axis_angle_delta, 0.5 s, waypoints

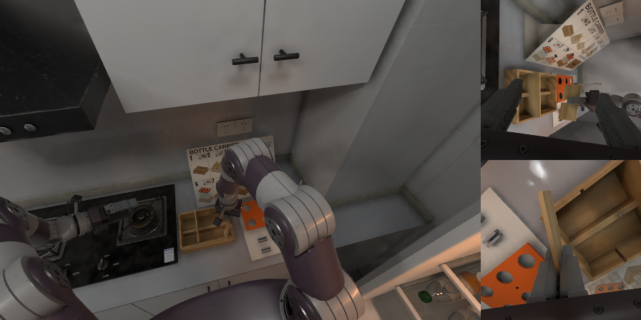R 447 -94 936, 1 0 -100, 46 89 0, 7. L 502 250 1081, 42 -80 -43, -20 -54 82, 94. Base. Head -16 47. Camera 21 -20 1747, 66 -18 -73, -27 -96 0

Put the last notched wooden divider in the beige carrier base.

right position: 2.9 5.9 -1.2; rotation: 0.01 0.00 1.00 21.7; gripper: 0.0
left position: 0.0 0.0 0.0
base: 0.0 0.0 0.0
